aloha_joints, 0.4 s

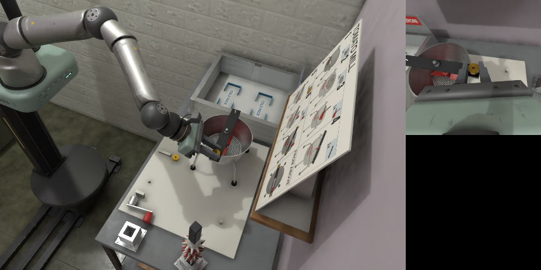R joints -20 70 -62 70 -61 -52 -86, 854 -66 187, 79 21 -57, 26 -97 -1, 24. Torso joints 582. Base. Camera 965 -589 918, -18 60 -78, 93 37 7
[-0.341, 1.217, -1.073, 1.230, -1.063, -0.912, -1.494, 0.22, 0.582, 0.000, 0.000, 0.000]

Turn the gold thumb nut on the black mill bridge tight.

[-0.342, 1.217, -1.073, 1.231, -1.061, -0.912, -1.496, 0.35, 0.582, 0.000, 0.000, 0.000]
